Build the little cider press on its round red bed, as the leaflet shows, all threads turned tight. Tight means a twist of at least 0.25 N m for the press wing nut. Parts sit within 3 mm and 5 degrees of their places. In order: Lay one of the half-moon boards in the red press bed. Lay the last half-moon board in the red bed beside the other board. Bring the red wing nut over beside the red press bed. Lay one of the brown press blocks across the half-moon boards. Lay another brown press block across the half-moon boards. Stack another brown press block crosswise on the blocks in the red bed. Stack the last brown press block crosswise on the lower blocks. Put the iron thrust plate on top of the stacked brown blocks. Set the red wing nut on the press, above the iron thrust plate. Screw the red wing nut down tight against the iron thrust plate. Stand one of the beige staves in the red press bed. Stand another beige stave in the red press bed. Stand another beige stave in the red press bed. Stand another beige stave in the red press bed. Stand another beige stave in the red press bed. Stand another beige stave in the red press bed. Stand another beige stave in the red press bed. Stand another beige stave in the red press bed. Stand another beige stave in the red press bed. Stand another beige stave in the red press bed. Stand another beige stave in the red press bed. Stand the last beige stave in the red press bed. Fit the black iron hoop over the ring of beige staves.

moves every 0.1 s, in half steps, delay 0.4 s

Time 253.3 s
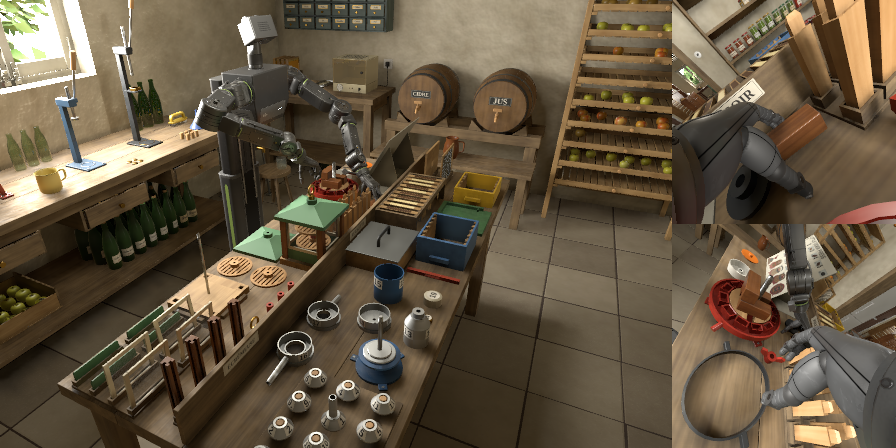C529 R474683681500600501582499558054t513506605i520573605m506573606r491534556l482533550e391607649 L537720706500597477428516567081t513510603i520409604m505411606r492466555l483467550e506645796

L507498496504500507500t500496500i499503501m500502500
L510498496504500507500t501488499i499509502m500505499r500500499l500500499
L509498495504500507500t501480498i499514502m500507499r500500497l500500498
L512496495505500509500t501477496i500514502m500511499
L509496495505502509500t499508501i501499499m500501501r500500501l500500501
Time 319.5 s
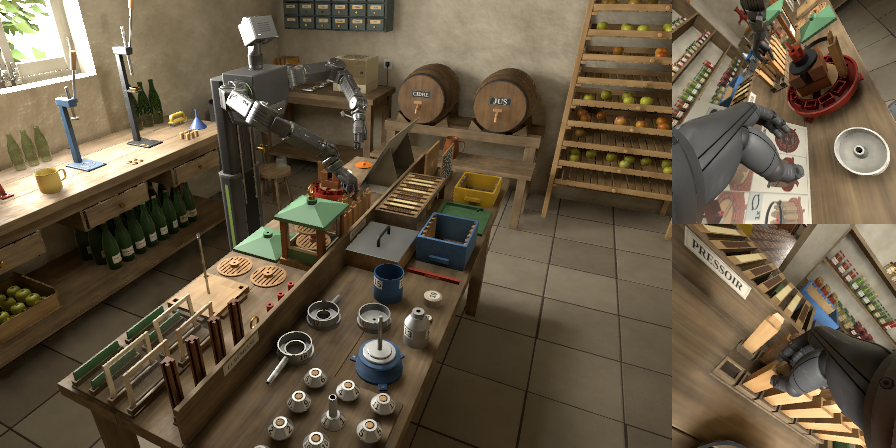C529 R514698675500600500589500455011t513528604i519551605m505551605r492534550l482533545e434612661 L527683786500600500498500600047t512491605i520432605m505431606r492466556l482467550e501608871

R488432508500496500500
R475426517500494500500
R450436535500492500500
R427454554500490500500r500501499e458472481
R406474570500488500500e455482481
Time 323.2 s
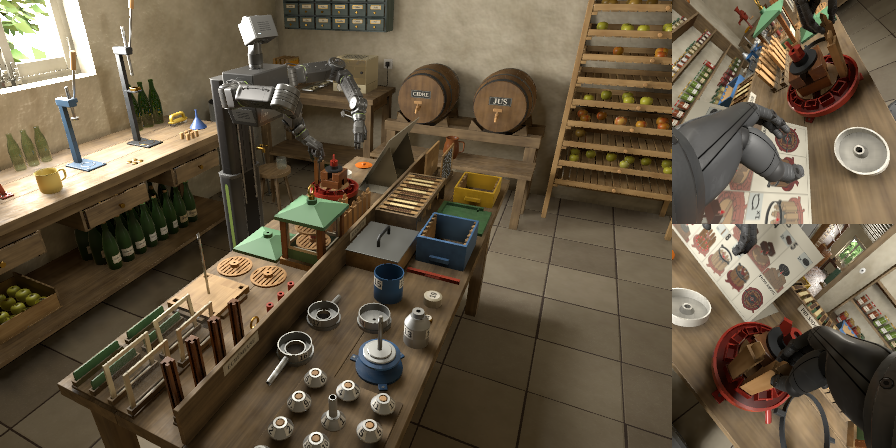C529 R479684739501600501598499481011t512528604i519551605m505551605r491536547l482535543e454601679 L527683786500600500498500600047t512491605i520432605m505431606r492466556l482467550e501608870

R497512500
hold
hold
hold
Rt501515495i499492497m500493497
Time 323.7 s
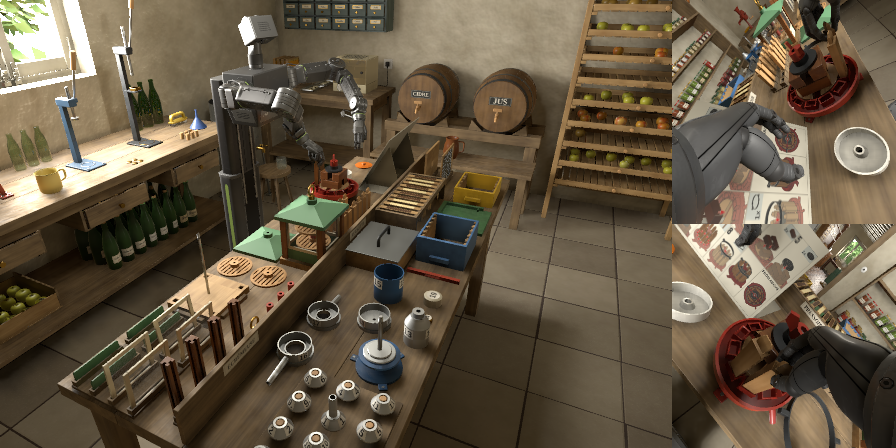C529 R479689739501600501598499481011t512528604i519551605m505551605r491536547l482535543e455605679 L527683786500600500498500600047t512491605i520432605m505431606r492466556l482467550e501608870

Rt500505499i500497499m500498499
Rt500499500i500501500m500501500
R496500498t500499500i500502500
R496492498t500498500i500502500m500502500
R497482497t500498500i500502500m500502500
R500464494t500495500i500505500m500505500r500499501l500500501e492468494
R503452486t500498500i500503500m500503500l501498502e484454485
R511450462500504500500t501495500i500504500m500505500r500498505l501498504e469444472
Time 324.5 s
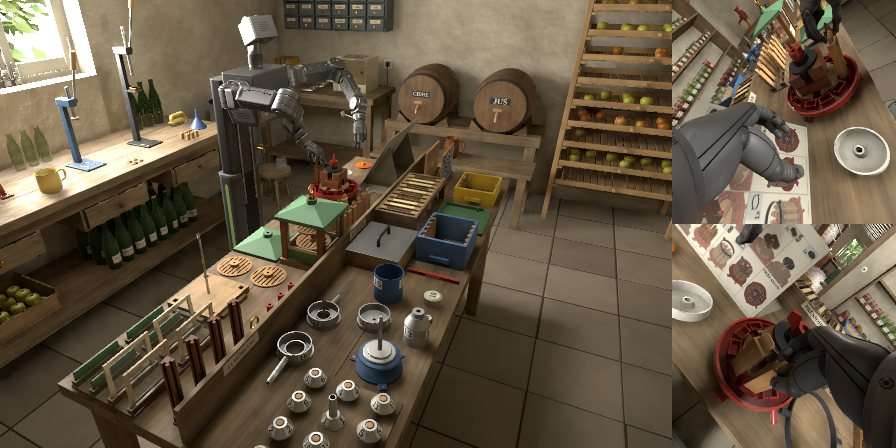C529 R479689739501600501598499481014t512525605i519553605m505553605r491536547l482535543e455606679 L527683786500600500498500600047t512491605i520432605m505431606r492466556l482467550e501608870

R523456436500506500500i500503500r500499504l500499503
R535468405500510500500l500500502
R545478383500512500500t500499500r500500502l500500501e415476428
R549484370500514500500l501500501e401504419
R551488363500514500500r500500502e394534421
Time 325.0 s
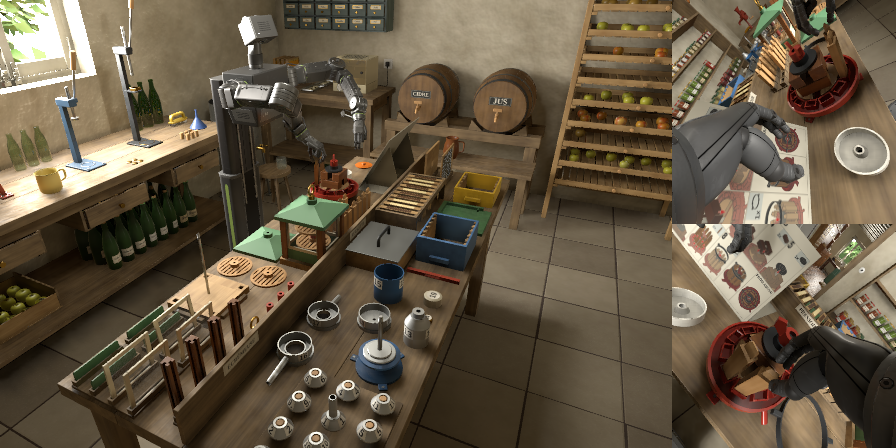C529 R480682736501600501598499480024t512521605i520558605m505558605r491534550l482533546e453600677 L527683786500600500498500600047t512491605i520432605m505431606r492466556l482467550e501608870

R551494361500516500500l500500501e401540431
R553500359499516499500r500500502l500500501
R551510361499516499500l500500501
R553518362497514500500l500500501e452526474
R551526363497514500500r500500501l500500501e464530481
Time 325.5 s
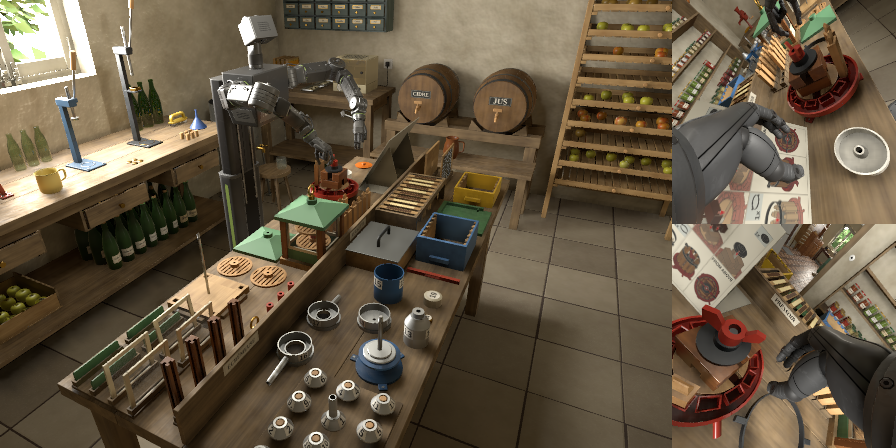C529 R489679714500600501596500472028t513519605i520560605m505560605r491534553l482533548e437596663 L527683786500600500498500600047t512491605i520432605m505431606r492466556l482467550e501608870

R551530363499514499500e479526489
R549532368499514499500l501500501
R546530376499514499500
R538524400497512500500
R529516425
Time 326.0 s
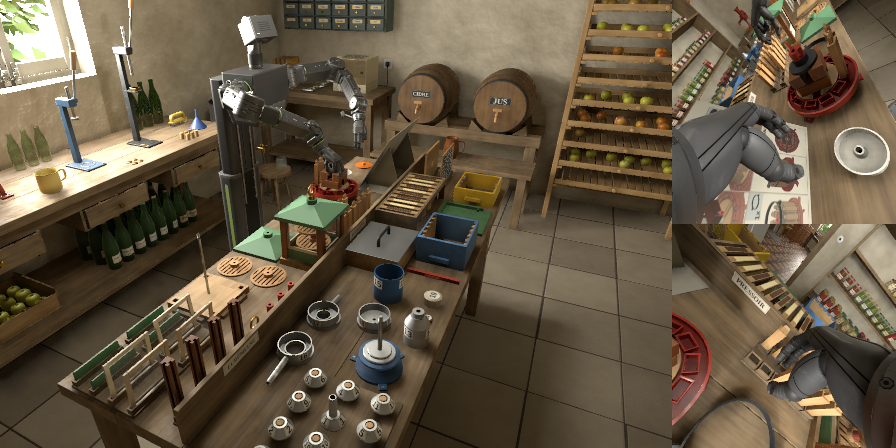C529 R500682687500600501593500463028t513519605i520560605m505560605r491534555l482533549e424602656 L527683786500600500498500600047t512491605i520432605m505431606r492466556l482467550e501608870

R516510455499506499500
hold
hold
hold
hold
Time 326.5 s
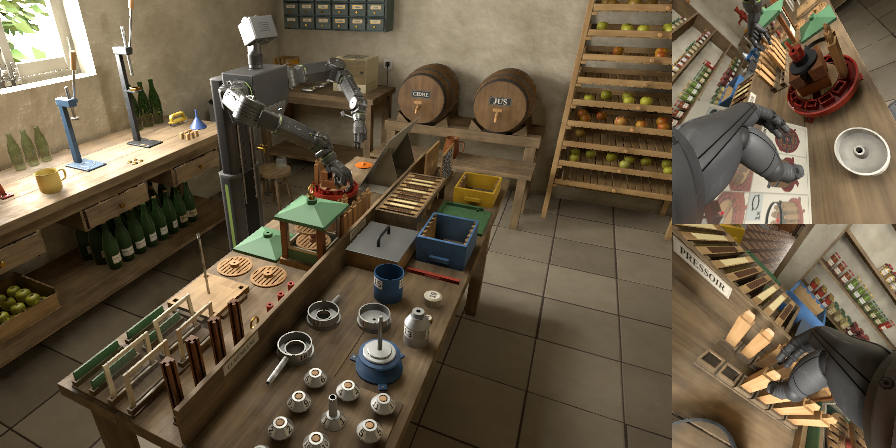C529 R508687666500600500590500456028t513519605i520560605m505560605r491534556l482533550e424605655 L527683786500600500498500600047t512491605i520432605m505431606r492466556l482467550e501608870

R500504500
R499512501
R499524501
R497536500t500503500i500498500m500498500
R497544500t500505500i500496500m500495500
R497544500t500505500
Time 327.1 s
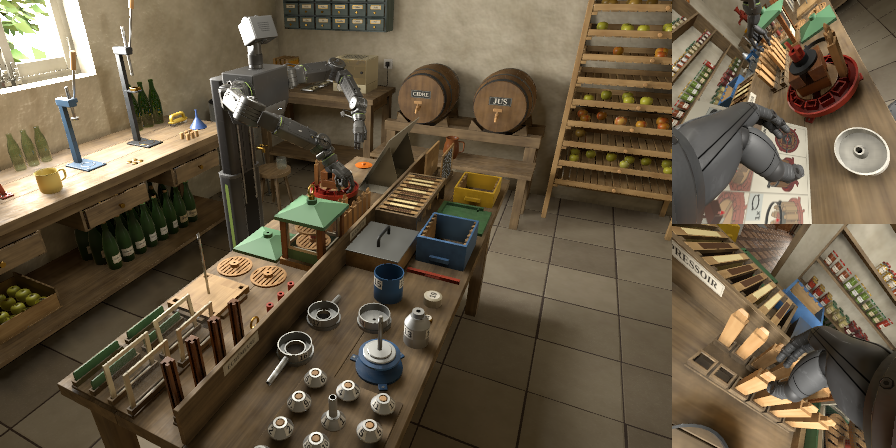C529 R509687664500600500589500455028t513519605i520560605m505560605r491534556l482533550e424606656 L527683786500600500498500600047t512491605i520432605m505431606r492466556l482467550e501608870

R499538501t500505500i500496500m500495500
R499528501t500504500i500496500m500495500
R499516501t500504500i500496500m500495500
Rt500505500i500496500m500495500
Rt500500499i500496500m501500500
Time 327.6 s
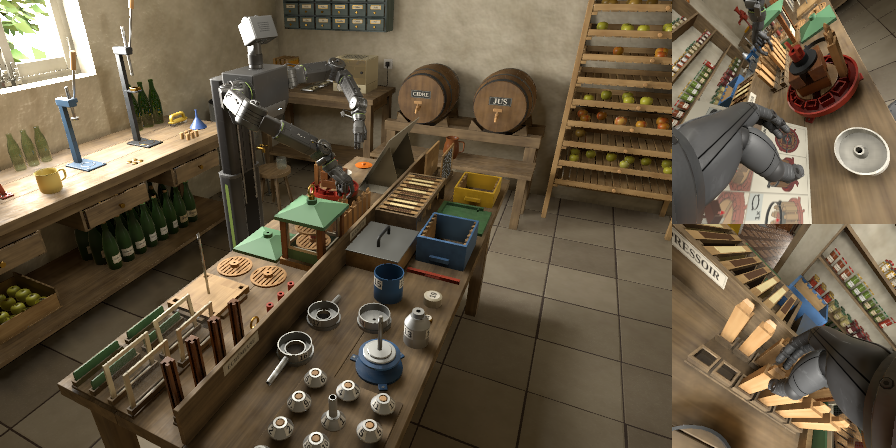C529 R509694664500600500589500455020t513523605i520556605m505556605r491534556l482533550e426610656 L527683786500600500498500600047t512491605i520432605m505431606r492466556l482467550e501608870

Rt500505499i500499500m500498499
Rt501514495i499496498m500494497r500500498l500500498
Rt502521493i499493497m499491496
Rt502521492i499491496m499490495r500500497
Ri499490497m499489495l501500498
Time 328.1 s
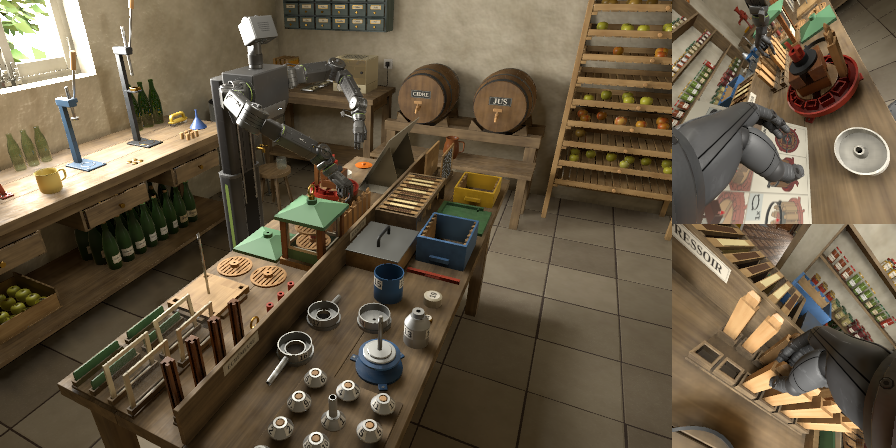C529 R509697665500600500589500455013t513526605i520552605m505551606r491534556l482533550e427613657 L527683786500600500498500600047t512491605i520432605m505431606r492466556l482467550e501608870

Rr500500498
Rr500500498l501501498
Rr500500498l500500498
hold
R497498500r500500498l500500498
R497492500e504490502
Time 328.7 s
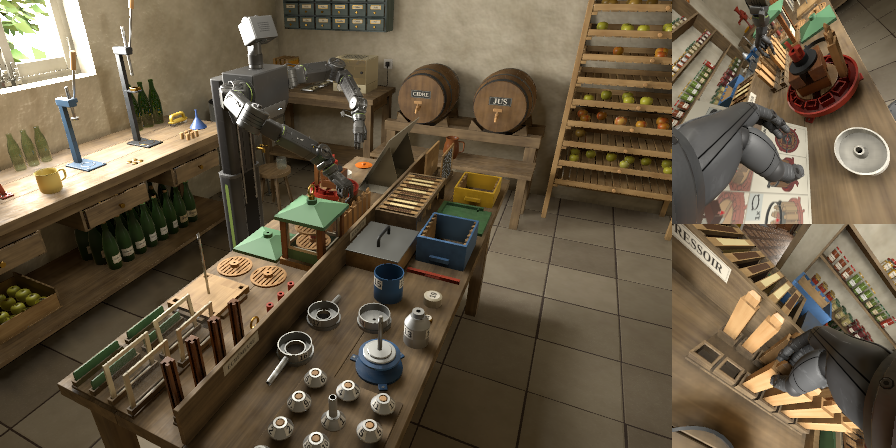C529 R509698665500600500589500455010t513528604i520552605m504551605r492534552l483533547e427613657 L527683786500600500498500600047t512491605i520432605m505431606r492466556l482467550e501608870

R497482500
R494464505500498500500r500501498l500501499
R491448514500494500500
R482432533500484500500e468474486
R471426557500474500500
R455438584499464501500
R446454607500458500500
